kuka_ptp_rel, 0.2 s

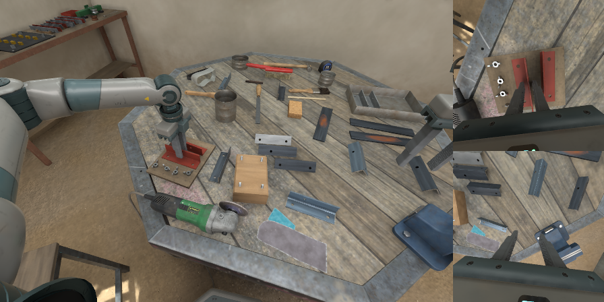R joints 96 64 -81 114 -82 102 51, 522 -375 230, 0 0 -100, 0 -100 0, 58. L joints 85 48 -97 103 -96 81 134, 599 283 41, 0 0 -100, 98 -19 0, 21. Torso joints 612. Base. Head 11 47. Camera 133 15 598, 67 13 -73, 20 -98 0

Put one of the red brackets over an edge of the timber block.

L: PTP_REL {A1 0.02, A2 0.00, A3 0.01, A4 -0.10, A5 0.06, A6 0.04, A7 -0.11}
L: GRIP(0.1)
